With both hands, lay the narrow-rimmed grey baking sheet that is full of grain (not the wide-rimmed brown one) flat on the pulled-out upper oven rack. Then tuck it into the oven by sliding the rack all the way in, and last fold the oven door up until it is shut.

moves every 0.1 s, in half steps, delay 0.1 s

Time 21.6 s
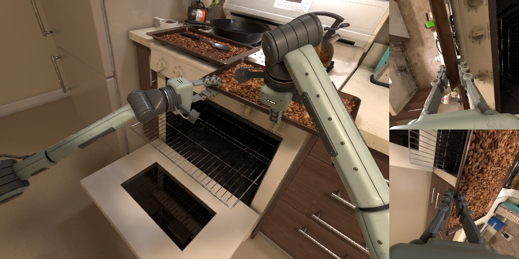C540 R557570350536582544552443563008e562567257 L523572387580501559499600499018e403602314

hold
hold
hold
hold
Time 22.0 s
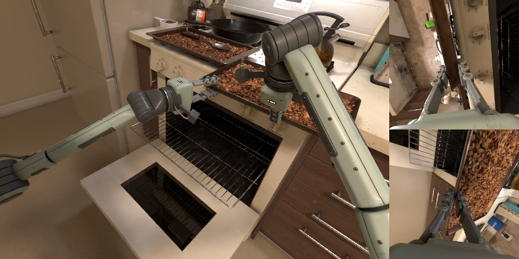C540 R557570350536582544552443563008e562567257 L523572387581501559499600499018e403602314

hold
hold
hold
hold
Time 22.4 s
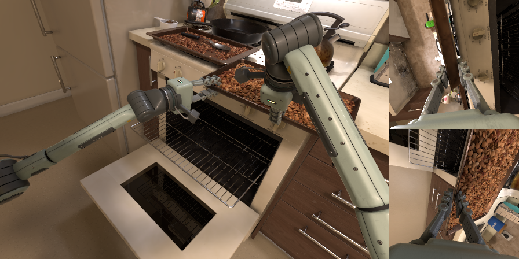C540 R557570350536582544552443563008e562567257 L523572387580501559499600499018e403602314

hold
hold
hold
hold
